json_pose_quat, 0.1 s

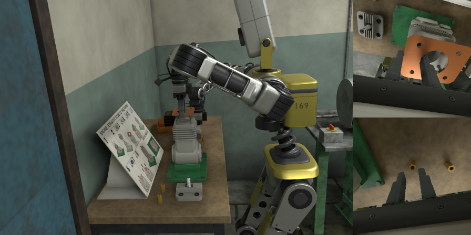R 316 -251 67, 0 1 -100, 0 -100 -1, 25. L 360 -2 259, 0 0 -100, -1 -100 0, 31. Base. Camera 234 1195 616, 12 -95 -30, -99 -10 -8
{"right": {"position": [0.316, -0.251, 0.067], "rotation": [0.003, -1.000, -0.001, 0.002], "gripper": 0.025}, "left": {"position": [0.360, -0.002, 0.259], "rotation": [0.000, -1.000, 0.004, 0.001], "gripper": 0.031}, "base": [0.000, 0.000, 0.000]}

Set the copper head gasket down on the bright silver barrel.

{"left": {"position": [0.359, -0.002, 0.253], "gripper": 0.025}}
